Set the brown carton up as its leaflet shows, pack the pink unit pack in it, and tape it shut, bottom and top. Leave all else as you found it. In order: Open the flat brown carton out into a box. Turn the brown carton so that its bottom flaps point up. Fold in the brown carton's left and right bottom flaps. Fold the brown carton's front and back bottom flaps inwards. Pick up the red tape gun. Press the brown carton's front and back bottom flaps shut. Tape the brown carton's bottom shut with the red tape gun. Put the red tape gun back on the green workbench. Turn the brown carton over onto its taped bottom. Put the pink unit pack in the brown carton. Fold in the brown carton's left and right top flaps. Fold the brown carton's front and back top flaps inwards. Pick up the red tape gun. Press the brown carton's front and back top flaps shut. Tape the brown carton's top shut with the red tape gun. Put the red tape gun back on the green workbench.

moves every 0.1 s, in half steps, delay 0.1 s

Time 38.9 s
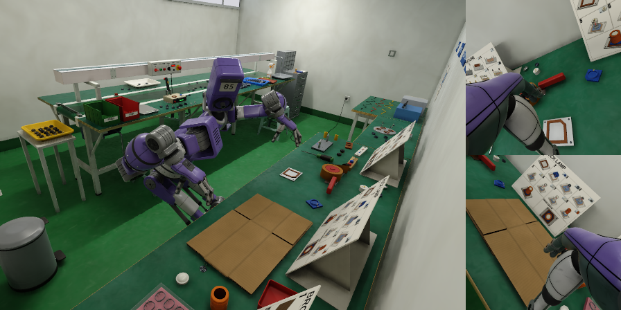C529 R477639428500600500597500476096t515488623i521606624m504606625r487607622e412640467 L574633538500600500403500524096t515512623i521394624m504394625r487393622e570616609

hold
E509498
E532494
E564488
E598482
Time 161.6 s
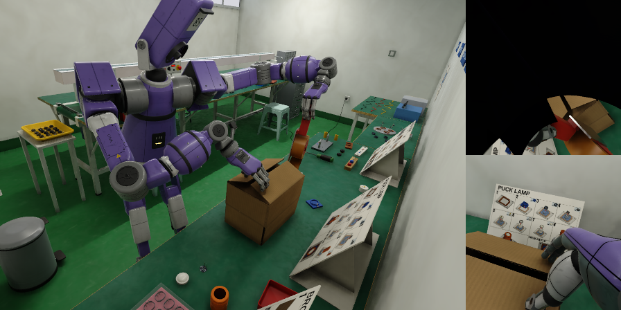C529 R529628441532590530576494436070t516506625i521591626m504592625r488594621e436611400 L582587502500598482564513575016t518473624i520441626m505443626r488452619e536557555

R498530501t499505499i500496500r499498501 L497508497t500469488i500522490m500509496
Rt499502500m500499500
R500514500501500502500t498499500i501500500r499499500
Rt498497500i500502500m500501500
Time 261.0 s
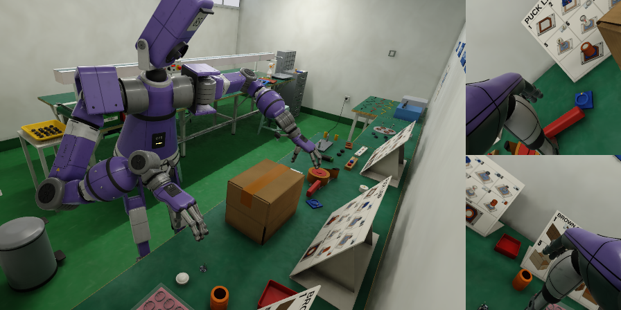C529 R480636386527594480575467443096t515491624i521602625m504602627r487606622e380631407 L592644511520598505419514557096t515511623i521395625m504394626r488394622e520570572

Ri500504499r500501500 L411472540478516496500e392472551
L410470540478516496500e398456537
L428474531480512495500e424450519
L463488517e464468506
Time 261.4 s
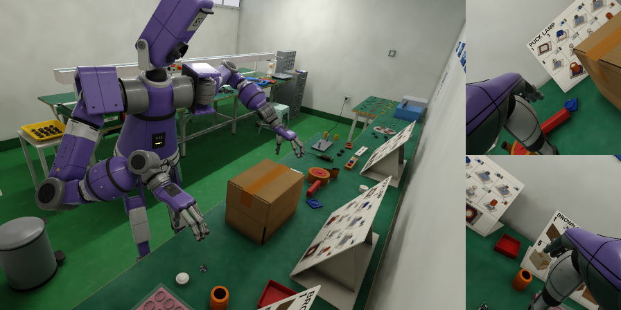C529 R480636386527594480575467443096t515488623i521605624m504606625r487607622e380631407 L573638518525596487427527563096t515512623i521399626m504393625r488393622e497564583

L489500505e494486500
Le504494499
hold
hold
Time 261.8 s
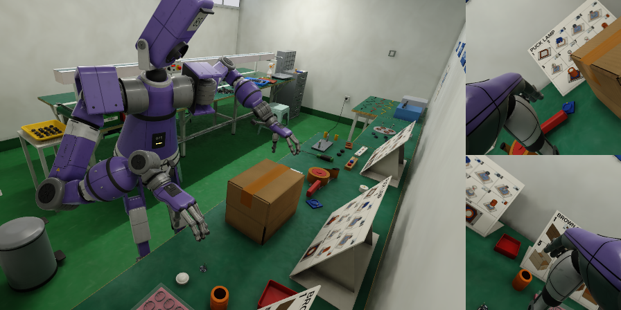C529 R480636386527594480575467442096t515488623i521606624m504606625r487607622e380631407 L570637519525595483428530563096t515512623i521399626m504393625r488393622e492560584

L500500500
hold
hold
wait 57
Le494510502
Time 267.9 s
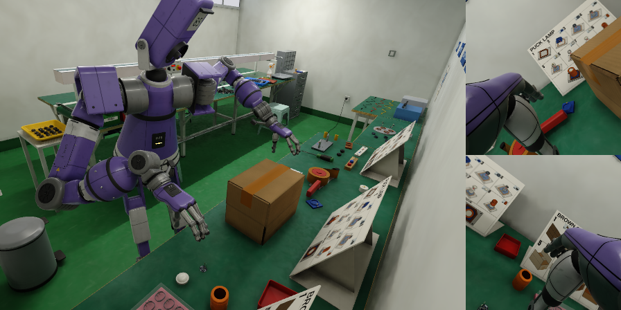C529 R480636386527594480575467442096t515488623i521606624m504606625r487607622e380631407 L570637519525595484428530563096t515512623i521399626m504393625r488393622e493560584

Le489520505
Le485528506
Le481532507
Le479542506
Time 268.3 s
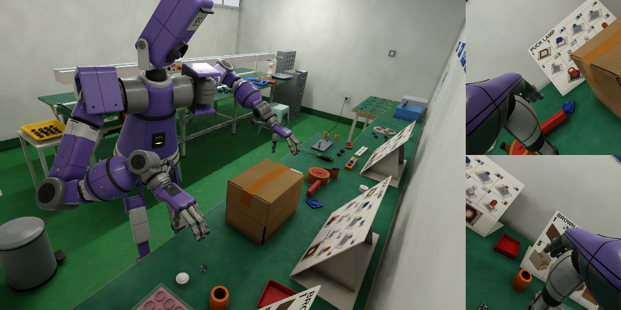C529 R480636386527594480575467442096t515488623i521606624m504606625r487607622e380631407 L570637519525595484428530563096t515512623i521399626m504393625r488393622e491564585

L500500500e474556505
Le469570502
Le468582497
Le469584492
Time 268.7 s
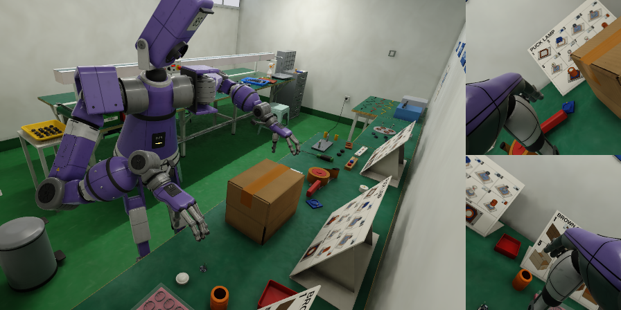C529 R480636386527594480575467442096t515488623i521606624m504606625r487607622e380631407 L570637519525595484428529563096t515512623i521399626m504393625r488393622e486575586

Le481554493
hold
hold
hold
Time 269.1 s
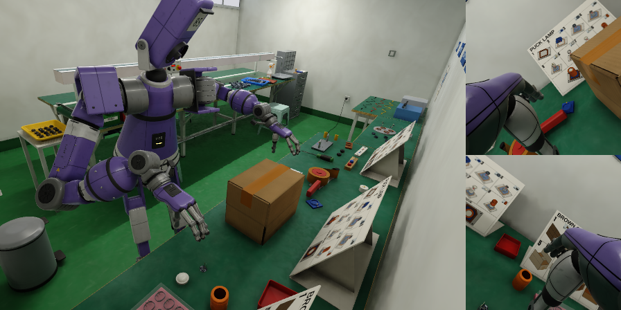C529 R480636386527594480575467442096t515488623i521606624m504606625r487607622e380631407 L570637519525595484428530563096t515512623i521399626m504393625r488393622e481587584

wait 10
Lt514494502i501494498m500498500
Lt545465498i503477489m500489498r499494498
Lt559434481i504467481m500469489r498483492
Lt540414461i505465473m501466485r497475487
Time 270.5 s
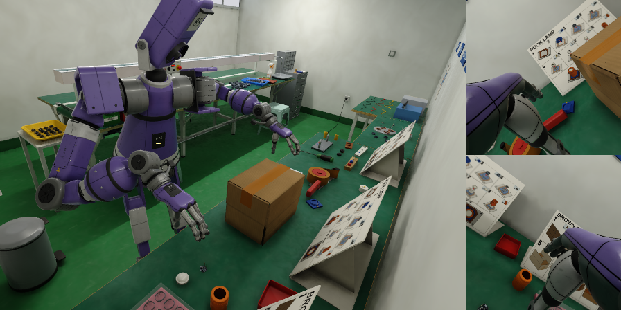C529 R480636386527594480575467442096t515488623i521606624m504606625r487607622e380631407 L570637519525595484428530563096t535502625i522391623m504389625r487392621e481586585

Lt500419454i503480483m501470481r496473482
Lt479448469i502491491r497484488
Li501496496m500491492r498490491
Lt489493498i501497496r499494494
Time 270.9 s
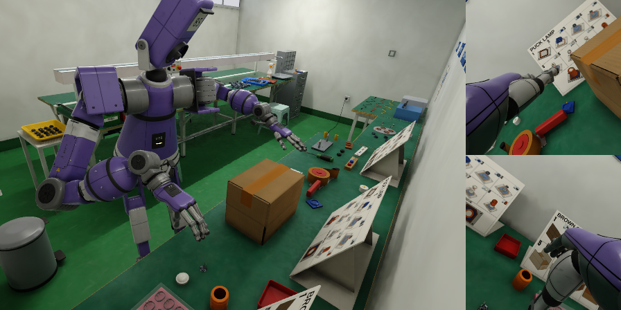C529 R480636386527594480575467442096t515488623i521606624m504606625r487607622e380631407 L570637519525595484428530563034t568404577i526360601m504350605r483361604e481586585

Lt495497499i500497496
Li500496495
Li500496496
Li500498497
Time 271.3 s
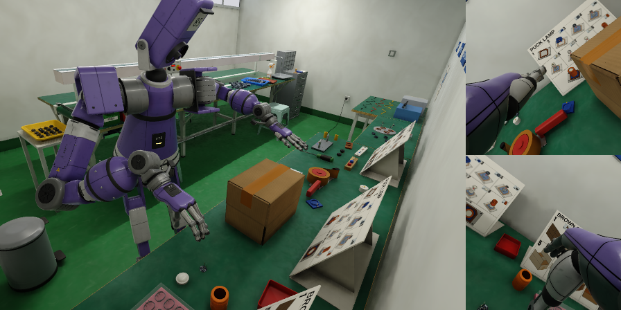C529 R480636386527594480575467442096t515488623i521606624m504606625r487607622e380631407 L570637519525595484428530563029t556396575i526358599m504346602r482355598e481586584

Rt501501500i500501500 Lt501500500i500498498
Rt524516503i501508496m500505500r500501499 Li500501501
Rt552545494i503521488m500515497r499510496 Lt499500500i500501501
Rt557573475i505531480m501529490r498516493
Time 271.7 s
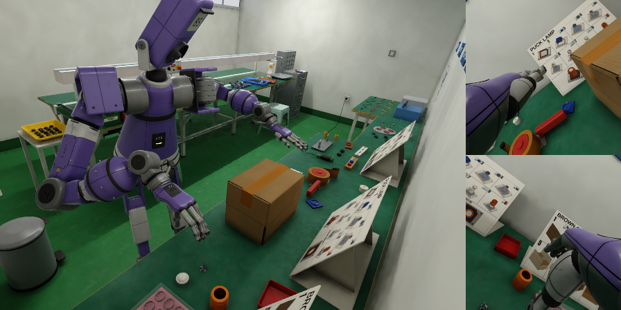C529 R480636386527594480575467442096t522491624i521607624m504607625r487607622e380631407 L570637519525595484428530563031t557397574i527355595m504346602r482355598e481586584

Rt527587456i505531476m501537481r497526485
Rt489573458i503521481m501525485r496527480
Ri501507492m500513490
Rt488515490i501503496m500506494r498509491
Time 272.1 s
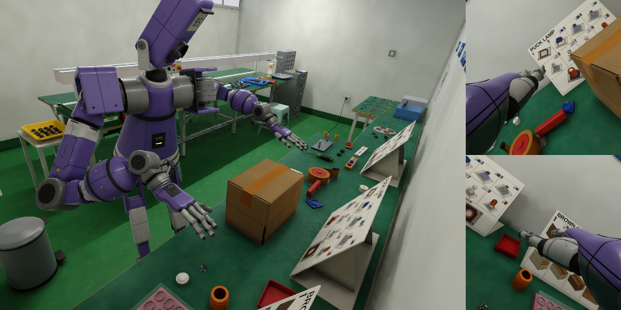C529 R480636386527594480575467442043t574586585i526641600m504646609r484635606e380631407 L570637519525595484428530563030t555396574i526356597m504346602r482355598e481586585

Rt492505498i500502498m500505495
R499500498 L499500498
R499500496r500501500 L500500494 B499501501
R497500490t498501499i500502498 L501500489 B497502502
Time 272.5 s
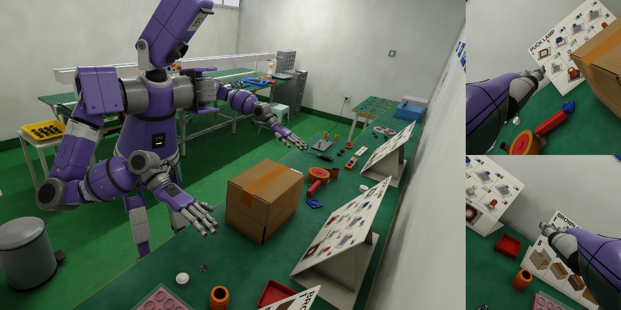C529 R480636386527594480575467442030t557603575i527643597m504653602r482644597e380631407 L570637519525595484428530563030t555396574i526356597m504346602r482355598e481586584

R494500487500502500500 L500500484500502500500 B496503504
R492500486 L500500479 B495504505
R490500480500502500500 L500500471500502500500e515518494 B493506506
R489500474500502500500 L501500466500504500500e517520493 B492507506
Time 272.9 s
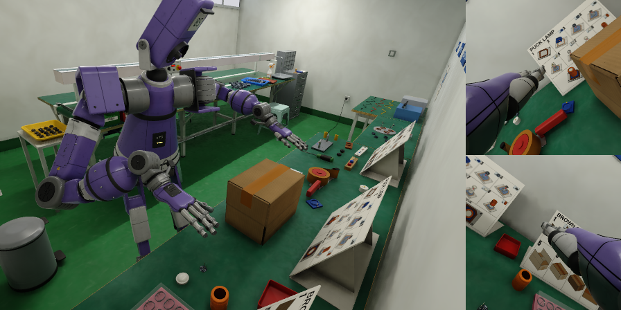C529 R480636385527594480575467443030t555604574i527644596m504653602r482645598e380630408 L570637519525595484428530563030t555396574i526356597m504346602r482355598e482588586

R486500473500504500500 L500500463e522522490 B491508507
R484500471500504500500 L501500458500504500500e526524489 B490508508
R483500465500504500500 L500500452 B488509510
R483498463500504500500 L500500451500504500500 B488509510
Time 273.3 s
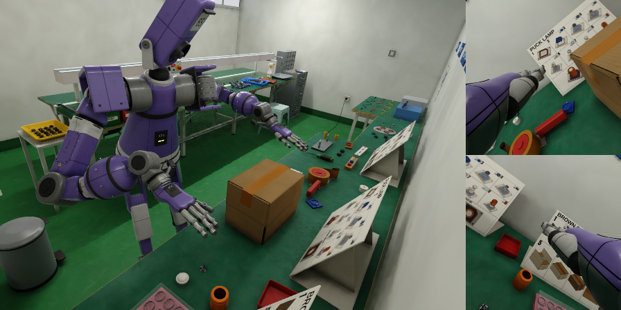C529 R480636386527594481575467442030t555604574i527644596m504653602r482645598e379629410 L571637519525596484428529563030t555396574i526356597m504346602r482355598e485593591

R483500463500504500500 L500500451500504500500 B488509510
R482500459500504500500 L502500446500504500500 B487510510
R482500459500504500500 L500500445500504500500 B487510511
R482498463500504500500 L501500449498504500500e537524480 B487510511
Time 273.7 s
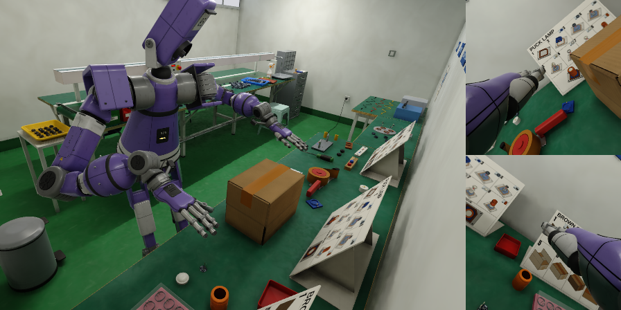C529 R480636385527594481575467442030t555604574i526644596m504653602r482645598e378626414 L570637519525596484428529563030t555396574i526356597m504346602r482355598e490597596

R482500461500504500500 L501500447498504500500 B487510511
R482500461500504500500 L502500447500504500500 B487510510
R483500463498504500500 L501498451500506500500 B488510510
R483500464500504498500 L501498453 B489509509
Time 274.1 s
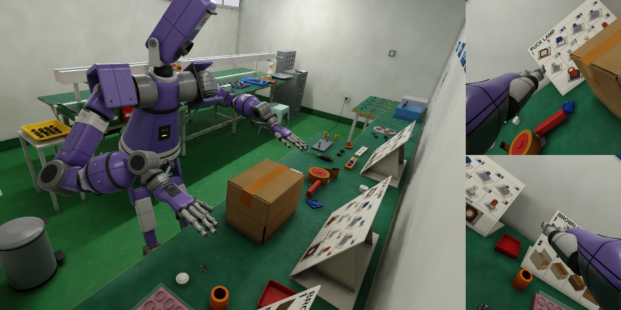C529 R480636386526595481575467443030t555604574i526644596m504653602r482645598e378623417 L570637519525596484428529562030t555396574i526356597m504346602r482355598e495601601

R486500468500504500500 L501500459500504500500 B490508509
R487502472500504500500 L499500460e530510483 B490507508
R488500476 L500500465500502500500e526512484 B491507507
R489500480500502500500 L502500471500502500500 B493506505
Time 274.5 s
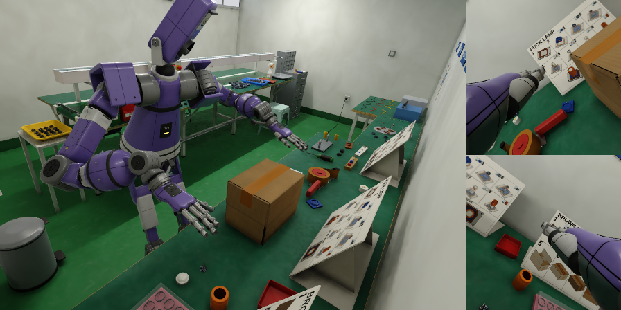C529 R480636386527594481575467443030t555604574i526644596m504653602r482645598e378621421 L570637519525596484428529563030t555396574i526356597m504346602r482355598e500602606

R493500483500502500500 L501500478 B495504504
R496500486 L501500482500502500500 B496503504
R497502490500502500500 L498500488
R497500496 L499500496
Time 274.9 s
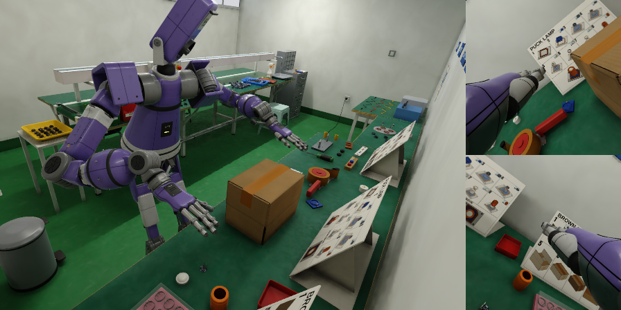C529 R480636386527594481575467443030t555604574i526644596m504653602r482645598e377620423 L570637519524596484428529563030t555396574i526356597m504346602r482355598e503603607

hold
hold
hold
hold
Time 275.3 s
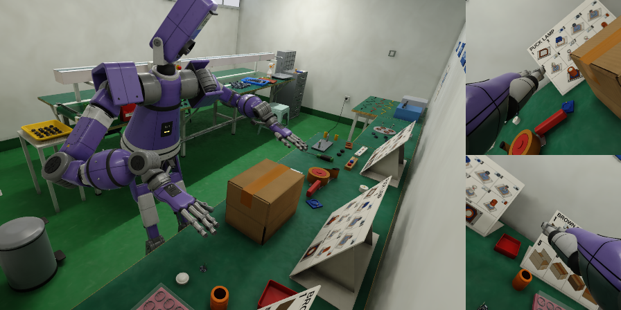C529 R480636385527594480575467442030t555604574i526644596m504653602r482645598e378620423 L570637519524596484428529563030t555396574i526356597m504346602r482355598e503603608

E499501
E484502
E456505
E422508
E394511
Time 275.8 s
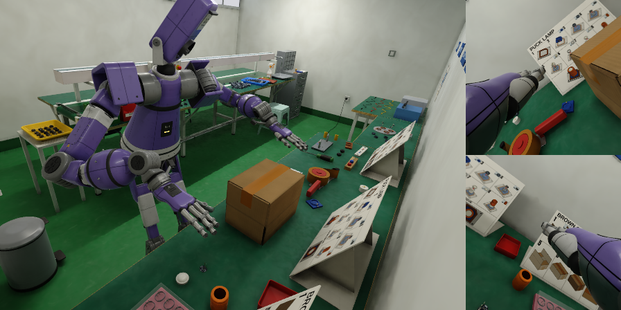C529 R480636386527594480575467442030t555604574i526644596m504653602r482645598e378620423 L570637519524596484428529563030t555396574i526356597m504346602r482355598e503603608

E382512
E388511
E413509
hold
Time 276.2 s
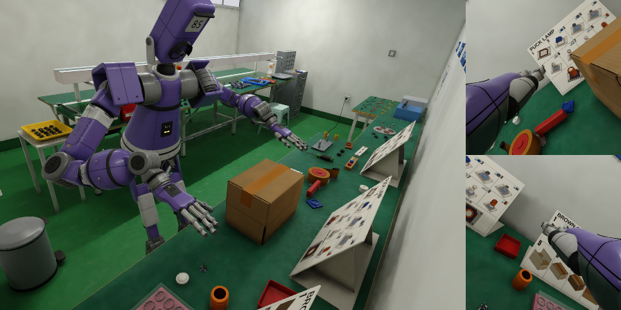C529 R480636386527594480575467442030t555604574i526644596m504653602r482645598e378620423 L570637519524596484428529563030t555396574i526356597m504346602r482355598e503603608

hold
hold
hold
hold
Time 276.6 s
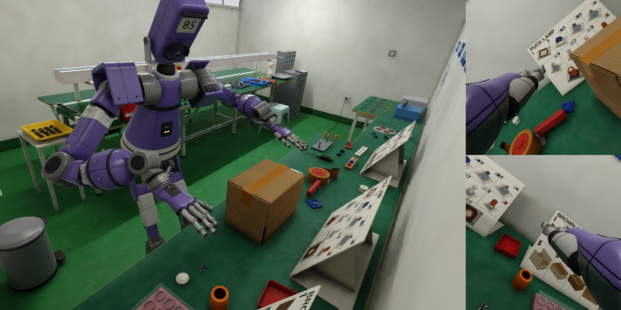C529 R480636386527594480575467442030t555604574i526644596m504653602r482645598e378620423 L570637519524596484428529563030t555396574i526356597m504346602r482355598e503603608

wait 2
B499501501
B492506506
B480514515
B469522524
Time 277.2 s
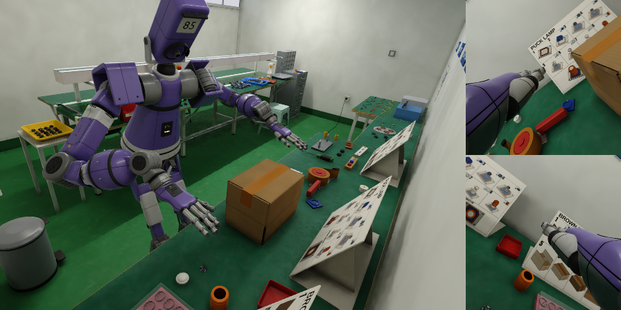C529 R481636388527594481575467443030t555604574i526644596m504653602r482645598e378620424 L570637522525596485427529562030t555396574i526356597m504346602r482355598e503603609

B462527529
B459528531
B463525528
B470520523
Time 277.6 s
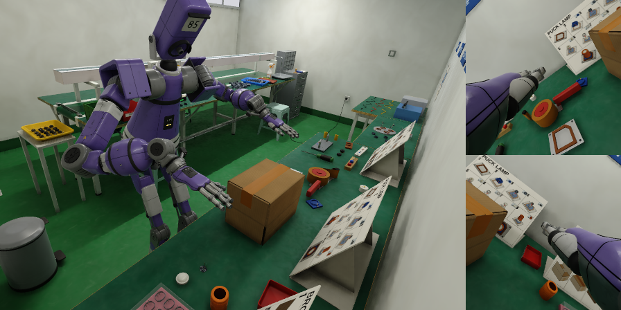C529 R489636413528594483580467450030t555604574i526644596m504653602r482645598e383620438 L566637555526596486422529556030t555396574i526356597m504346602r482355598e493603633

B482512514
hold
hold
hold
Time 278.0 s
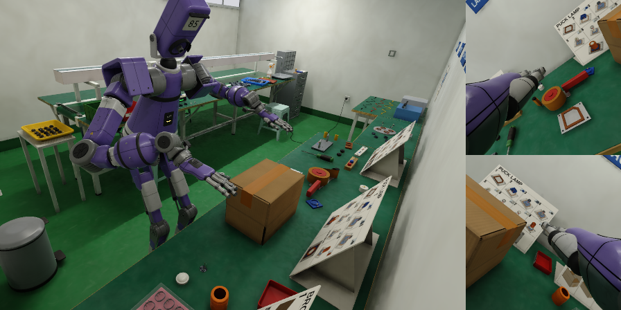C529 R491635423529594484582467453030t555604574i526644596m504653602r482645598e385620446 L563637568526596487420529553030t555396574i526356597m504346602r482355598e486603646

hold
hold
hold
hold
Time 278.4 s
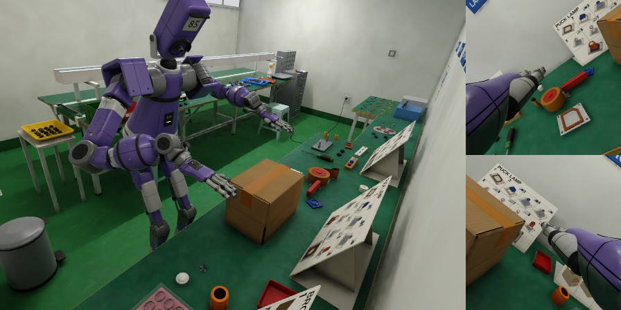C529 R491636422529594484582467453030t555604574i526644596m504653602r482645598e385620446 L564637567526596487420529553030t555396574i526356597m504346602r482355598e486603645

hold
hold
L502498506
L503496510503498500500
